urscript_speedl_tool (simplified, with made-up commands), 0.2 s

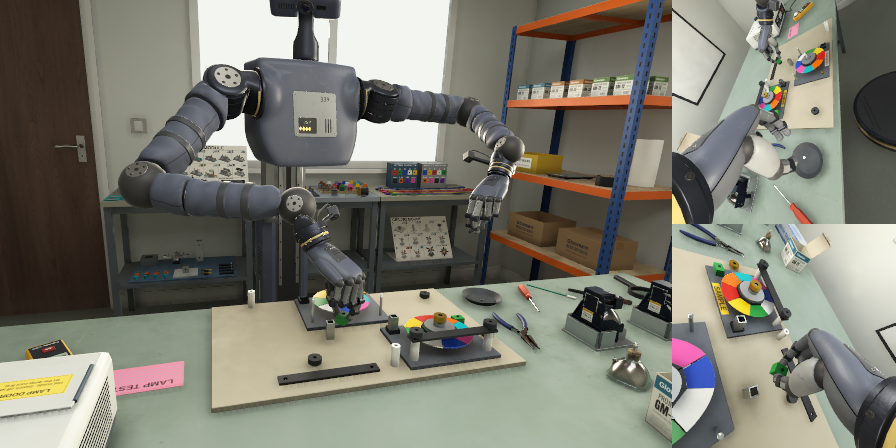R 26 359 739, -1 100 -1, 84 0 -55, 4, tips 15 34 124, 15 62 125, 6 45 63, -10 42 57, -22 41 51. L 376 257 1048, 0 100 0, 67 1 74, 35, tips 15 -22 124, 24 -71 126, 6 -72 125, -10 -40 66, -21 -39 59. Base. Camera 444, 1 24 97, 100 -3 0

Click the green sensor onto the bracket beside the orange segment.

right: speedl(in_tool([0.146, -0.039, -0.033, -0.02, 0.02, -1.58]), a=5)
right: rq_move(255)
right: set_thumb([0.000, 0.000, 0.000])
right: set_index([0.000, 0.000, 0.000])
right: set_middle([0.000, 0.000, 0.000])
right: set_ring([0.000, 0.000, 0.000])
right: set_little([0.000, 0.000, 0.000])
left: speedl(in_tool([-0.037, 0.103, -0.001, 0.00, 0.00, 0.00]), a=5)
left: rq_move(164)
left: set_thumb([0.000, 0.000, 0.000])
left: set_index([0.000, 0.000, 0.000])
left: set_middle([0.000, 0.000, 0.000])
left: set_ring([0.000, 0.000, 0.000])
left: set_little([0.000, 0.000, 0.000])
set_base([0.000, 0.000, 0.00])
